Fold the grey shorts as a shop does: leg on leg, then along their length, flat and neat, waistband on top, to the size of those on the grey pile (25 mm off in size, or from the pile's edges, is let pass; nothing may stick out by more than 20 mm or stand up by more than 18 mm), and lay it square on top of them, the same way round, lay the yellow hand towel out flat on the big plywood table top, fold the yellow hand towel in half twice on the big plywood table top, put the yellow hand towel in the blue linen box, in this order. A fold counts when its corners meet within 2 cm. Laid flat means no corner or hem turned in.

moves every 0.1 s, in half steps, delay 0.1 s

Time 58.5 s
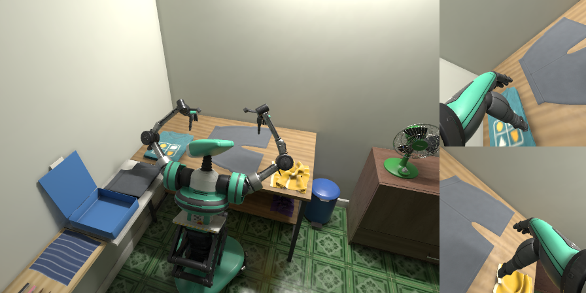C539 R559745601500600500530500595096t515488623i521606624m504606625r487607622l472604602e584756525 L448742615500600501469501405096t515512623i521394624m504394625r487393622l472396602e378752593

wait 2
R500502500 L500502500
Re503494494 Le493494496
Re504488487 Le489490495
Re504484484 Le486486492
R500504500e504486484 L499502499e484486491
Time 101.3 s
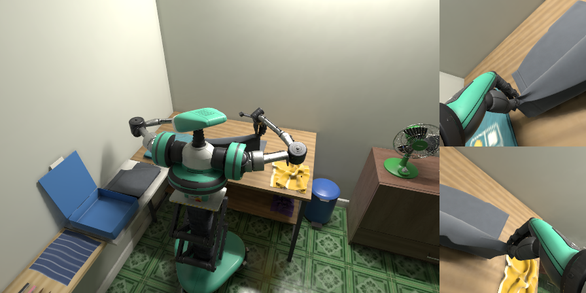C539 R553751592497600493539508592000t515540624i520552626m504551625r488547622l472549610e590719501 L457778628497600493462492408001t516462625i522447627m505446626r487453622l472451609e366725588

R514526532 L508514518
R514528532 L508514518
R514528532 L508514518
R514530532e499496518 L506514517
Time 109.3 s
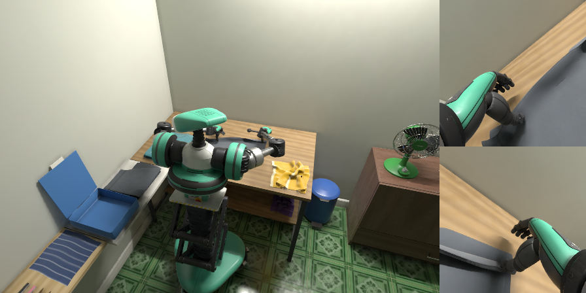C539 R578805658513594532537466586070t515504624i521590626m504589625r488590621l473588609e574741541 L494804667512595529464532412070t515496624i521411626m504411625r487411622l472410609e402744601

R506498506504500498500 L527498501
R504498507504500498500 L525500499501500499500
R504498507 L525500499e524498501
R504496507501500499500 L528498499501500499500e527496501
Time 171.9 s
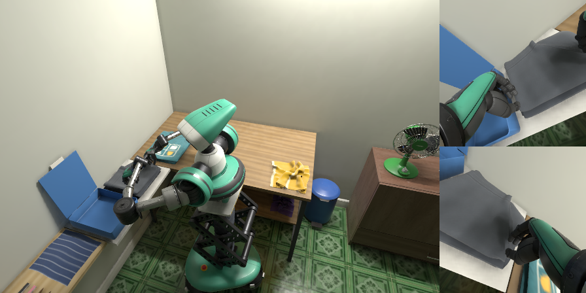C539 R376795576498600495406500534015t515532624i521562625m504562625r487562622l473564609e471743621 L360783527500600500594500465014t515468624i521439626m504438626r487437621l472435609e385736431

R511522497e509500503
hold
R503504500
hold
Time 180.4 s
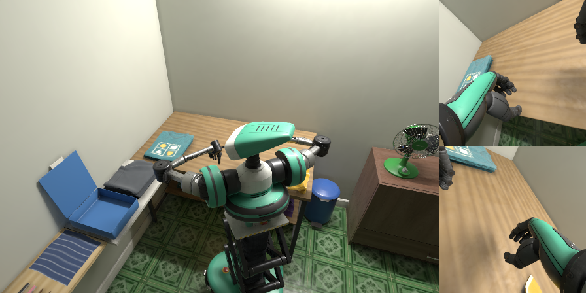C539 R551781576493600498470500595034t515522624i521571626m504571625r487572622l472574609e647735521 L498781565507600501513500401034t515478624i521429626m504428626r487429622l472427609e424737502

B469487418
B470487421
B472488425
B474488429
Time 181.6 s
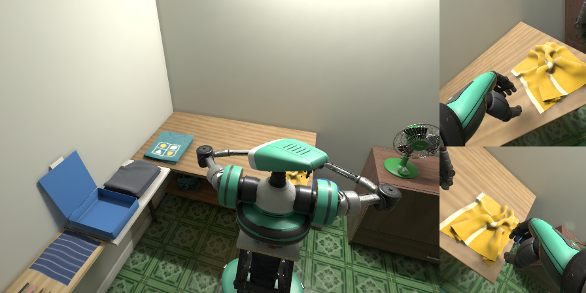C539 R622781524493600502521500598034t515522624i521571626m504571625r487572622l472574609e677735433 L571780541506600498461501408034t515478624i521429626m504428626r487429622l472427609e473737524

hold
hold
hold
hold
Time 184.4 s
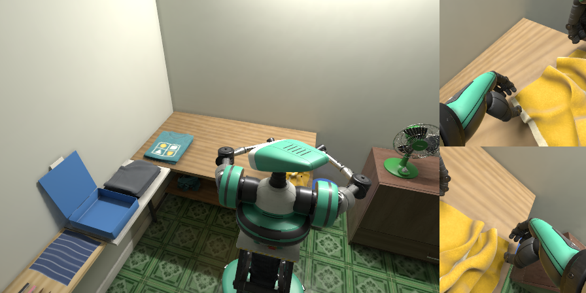C539 R639800572493600502525500597034t515522624i521571626m504571625r487572622l472574609e662745465 L590799586506600497462500408034t515478624i521429626m504428626r487429622l472427609e500743528

hold
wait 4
R500506500 L501504499
R500514500 L501512499
R497522500 L501522499
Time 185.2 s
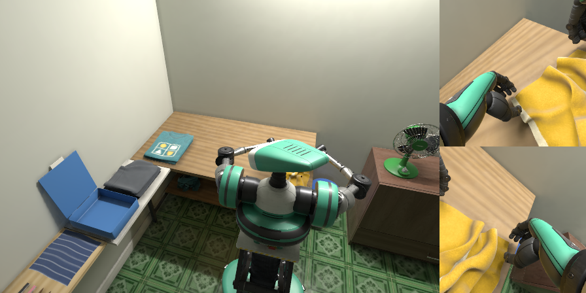C539 R639801572493600502526500597034t515522624i521571626m504571625r487572622l472574609e662746465 L591800585506600497462500408034t515478624i521429626m504428626r487429622l472427609e500744528

R497528500e497504503 L500528500
R497530500 L500530500
R500528500 L501530499500502500500
R499524499 L501524499
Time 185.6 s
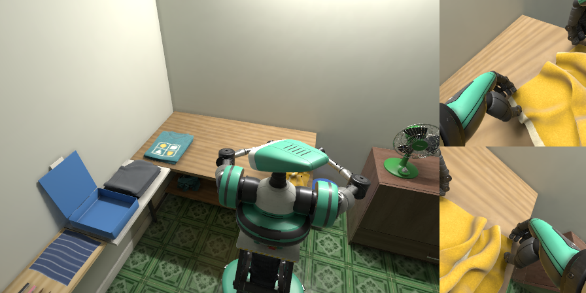C539 R638807572493600502526500597034t515522624i521571626m504571625r487572622l472574609e661748466 L591806586506600497461500408034t515478624i521429626m504428626r487429622l472427609e501747527

R499518499 L500516497
R500510500 L500508497
hold
L500500500
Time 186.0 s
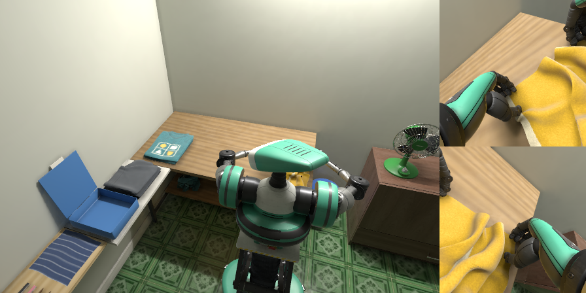C539 R638810572493600502525500597034t515522624i521571626m504571625r487572622l472574609e660749466 L591809585506600497461500408034t515478624i521429626m504428626r487429622l472427609e501748527

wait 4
R501498499 Lm500501500
hold
hold
R500500500
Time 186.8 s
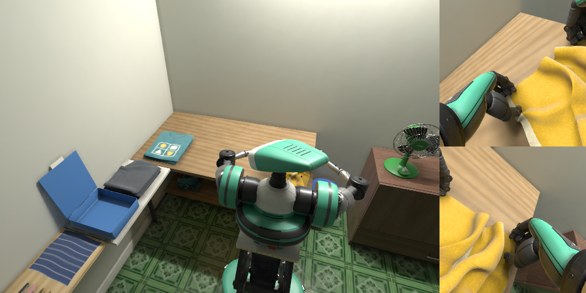C539 R639810572493600502526500597034t515522624i521571626m504571625r487572622l472574609e660749466 L591809585506600497461500408034t515478624i521429626m504429625r487429622l472427609e502748527

hold
R500502500 L500502500
R500504500 L500504500
R500506500
R500506500 L500506500m500499500
R499508499
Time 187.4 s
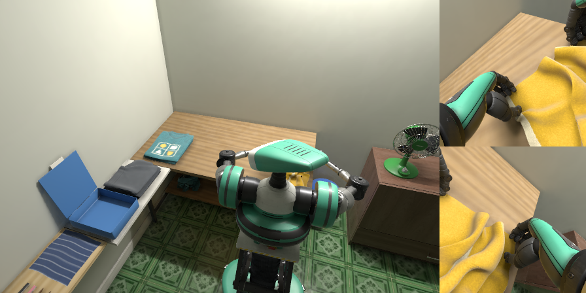C539 R639810572493600502526500597034t515522624i521571626m504571625r487572622l472574609e660749466 L591809585506600497461500408034t515478624i521429626m504429625r487429622l472427609e502748527

hold
Rt500500501 L500506500t500499500
R500508500
L500508500
Rm500501501 Lm501499500
Ri500501500
hold
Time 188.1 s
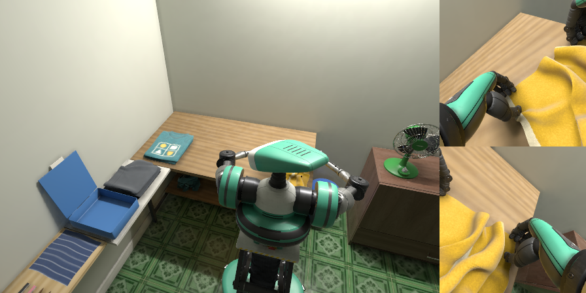C539 R639810572493600502526499597034t515523625i521571625m504571625r487572622l472574609e660749466 L591809585506600498461500408034t515478624i521429626m505429625r487429622l472427609e502748527

hold
Rt500506500i500495500m500495500r500495500l500496500 Lt500495500i500506500m499503501r500505500l500505500
hold
Rt500507500i500494500m500495500r500495500l500496500 Lt500495500i500506500m500504501r500505500l500505500
Rt500507499i500494500m500495500r500495500l500495500 Lt500495500i500506500m500505500r500505500l500506500
Rt500507499i500494500m500495500r500495500l500495500 Lt500495500i500506500m500505500r500505500l500506500
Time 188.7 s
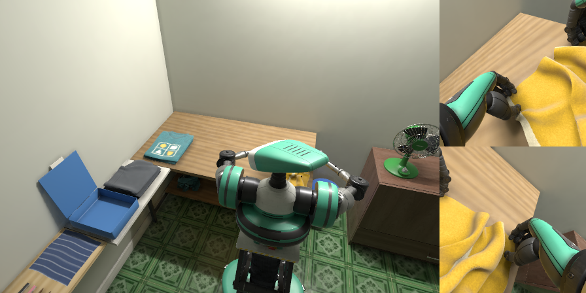C539 R638810572493600502526499597026t515526625i521567626m504567625r487567622l472570609e660749466 L591809585506600498461500408026t515474625i521434626m504432625r487433622l472431610e502748527

Rt500506499i500494499m500495500r500495500l500494500 Lt500495500i500507500m500505500r500505500l500506500
R500508500t500505500i500494500m500496501r500495500l500494500 Lt500495500i500507500m500504501r500505500l500506500
Rt500505500i500494500m500496500r500495500l500494500 Lt500494499i500507499m500504500r500505500l500506500
Rt500505500i500495500m500495500r500495500l500494500 Lt500494499i500508499m500505500r500505500l501506500
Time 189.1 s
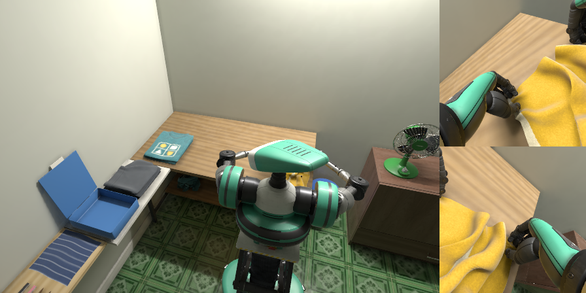C539 R638810572493600502526499597013t515532625i521559626m504560625r487560622l472562610e660749466 L591809585506600497461500408014t515469625i521442626m504439625r487440622l472440610e502748527

Rt500506499i500493499m500495500r500495500l500494500 Lt500494500i500507499m500505500r500505500l501506500
Rt500507499i500493499m500496500r500494500l500494500 Li500506499m500504500r500505500l500506500
Rt500503499i500493499m500495500r500494500l501494500 Lt500495500i500506499m500504500r500505500l500506499
Ri500495499m500495500r500494500l501494500 Lt500493499i500506499m500505500r500506500
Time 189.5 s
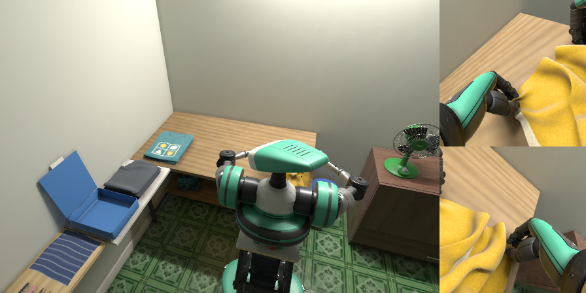C539 R638810572493600502526499597006t515534625i521555626m504554625r487553622l472554610e660749466 L591809585506600497461500408005t515466625i521447626m504444625r487447622l472448610e502748527

Ri499498499m500495500r500495500 Lt500497499i499503499m500505500r500506500
Rm500495500 Li499501500m500506500l500501500
Rt501509498i499494498m500499499 L499510499m500506499
Rt503522492i499487495m500496497 Lt501488497i499506498m500502498
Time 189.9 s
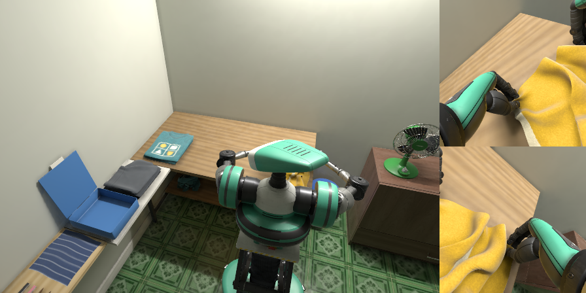C539 R638810572493600502526499597005t514533625i521555626m504550626r487548622l473549610e660749466 L591809586507600497461500408003t515466625i521448626m504447626r487453622l472451609e502748527

R501510499t505534485i499480492m500493495 Lt502474491i499513495m501505497
Rt506536482i498479490m501491495 L497508500t504463483i498520491m501508495
Rt506534483 Lt505461481i498521490m501510495
Rt506534483i500481491
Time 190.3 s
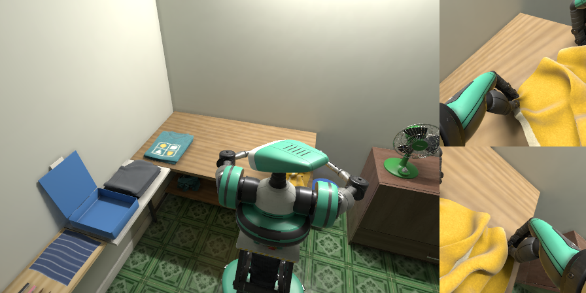C539 R639811572493600502526499597000t514537624i520551625m504551625r487547622l473549610e660749466 L591809585506600497461500408001t515464625i522448626m504448625r487453622l472451609e502748527

L500508500
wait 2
Rt505534483 Li498522490
R499510499
L499510501
Rm499490495
hold
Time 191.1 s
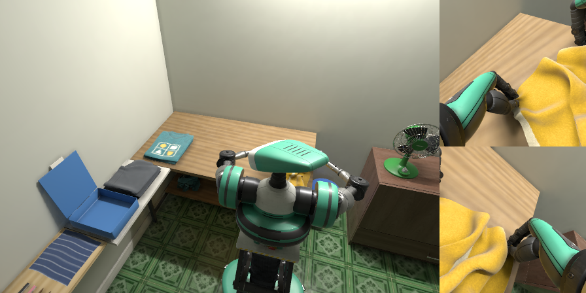C539 R639810572493600502526499597000t515537624i521550625m505551625r487547622l473549610e660749466 L591809585507600497461500408001t515464625i520448626m505448625r487453622l472451609e502748527

hold
R500510500t505535483i498480491m502491496
R500506500 L496506502
R499500499m502491496 L493498502
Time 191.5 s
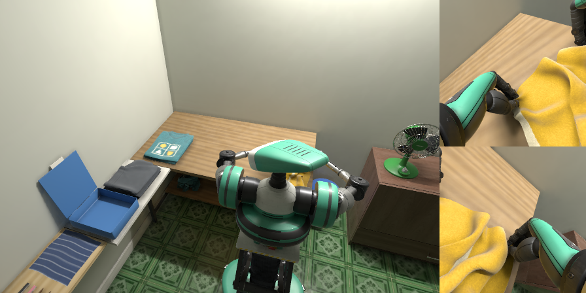C539 R639810572493600502526499597000t515537624i521550625m503549625r487547622l473549610e660749466 L591809585507600497461500408001t515464625i520448626m505448625r487453622l472451609e502748527

R497490497i498480490m501490495 L490488502
R497476497t505536482 L484476502
R497462497m502490495 L480464501
R494454494499500501500t505536482i498479490 L476454499
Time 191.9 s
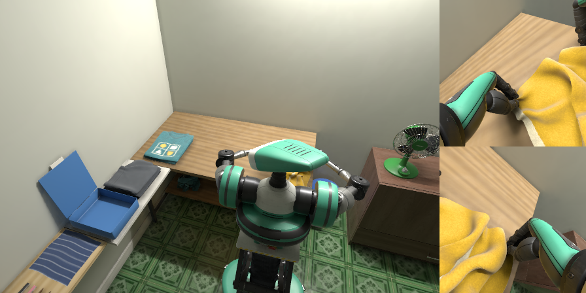C539 R638807572493600502526500597000t515538624i521550626m502549625r487547622l473549610e661747465 L589806586506600497461500408001t515463625i520448626m505448625r487453622l472451609e498747527

R494454492 L473452499500498500500
R493454490 L472454501
R493456490499500499500 L469456501499498501500
R491458489 L466458498500498503500e469474501
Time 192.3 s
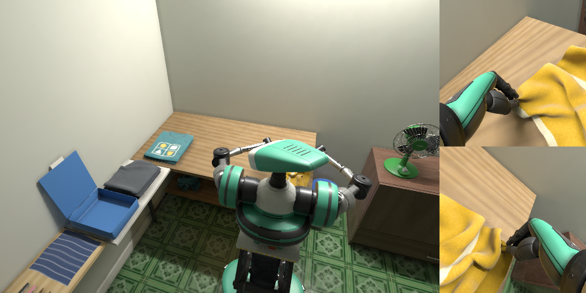C539 R637797570493600501526500597000t515538625i521550625m503549625r487547622l473549610e663744464 L583796585506600498462500408000t514463625i520447626m505448625r487453622l472451609e491743528

R488458489500502497500 L465458497500496503500
R488458486500502497500 L463460495500496503500
R488462483497502497500 L462460497500498503500
R487460485497502497500e507478498 L459460497500498503500
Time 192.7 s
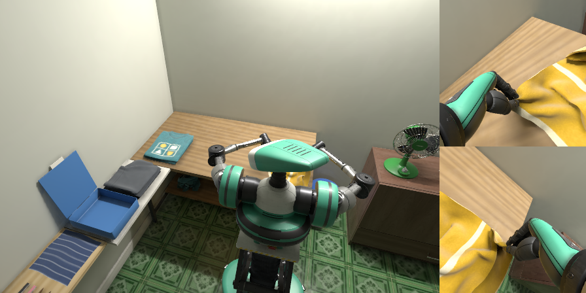C539 R635789567495600501527500596000t515538625i521550625m503549625r487547622l473549610e664741463 L575787585505600498464500407000t514463625i520447626m505448625r487453622l472451609e484738527

R485460483500502497500 L459462497500496503500
R485462483500502497500 L459462494500496503500
R487462482 L459460494500498503500
R487462482497502497500 L459462494500498503500
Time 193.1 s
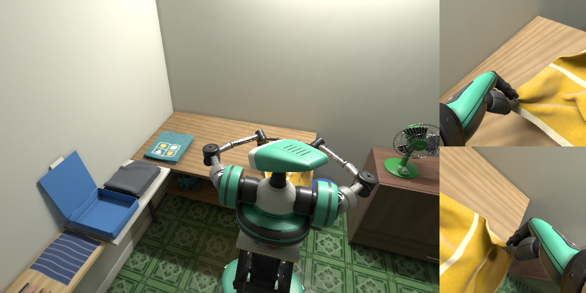C539 R632780564497600501528500596000t515538625i521550625m503549625r487547622l473549610e666737462 L566779584503600499467500406000t514463625i520447626m505448625r487453622l472451609e477735526

R485462483 L459462494500496503500
R484462485499502499500 L459462494500496503500
R485460483500502497500 L460462495500498503500e471478489
R487460482 L462460494500498503500
